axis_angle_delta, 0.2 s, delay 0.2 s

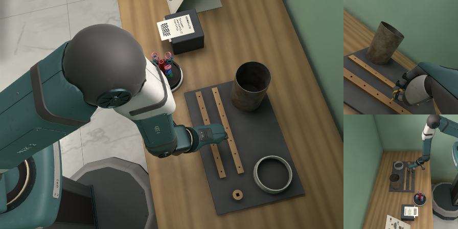R 521 55 77, 12 11 -99, 99 -6 11, 0, tips 15 43 124, 23 52 125, 6 53 125. Base. Camera 418 -187 945, 1 36 -93, 97 -22 -8

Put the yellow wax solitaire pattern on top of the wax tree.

position: -2.8 7.3 3.8; rotation: 0.03 -0.17 0.99 9.9; thumb: 0.1 0.5 -0.2; index: -0.1 -0.3 -0.1; middle: 0.0 -0.3 -0.1
base: 0.0 0.0 0.0
